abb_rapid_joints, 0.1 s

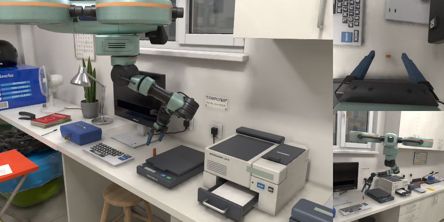R joints 23 67 -120 122 -112 54 -29, 176 289 90, -32 35 -88, 74 67 0, 80. Torso joints 646. Camera 205 -1250 685, 2 96 -26, 100 -2 0
MoveAbsJ [23.1,67.3,-119.7,121.7,-111.8,53.9,-29.5], vmax, fine, tool0;
g_MoveTo 80.0;
Set_torso [646.2];

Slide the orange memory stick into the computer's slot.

MoveAbsJ [22.3,66.9,-120.2,120.2,-111.6,53.6,-30.4], vmax, fine, tool0;
g_MoveTo 40.0;
